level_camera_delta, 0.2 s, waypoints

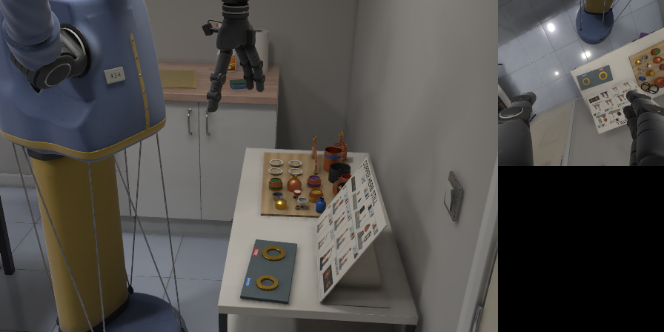R -26 419 1274, 0 100 1, 53 -1 85, 152, tips 0 -92 177, 15 90 178, -15 90 178. Base. Camera 994, 1 43 90, 100 -2 0

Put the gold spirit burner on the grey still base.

R502499504499500500500t500500500 B488538517
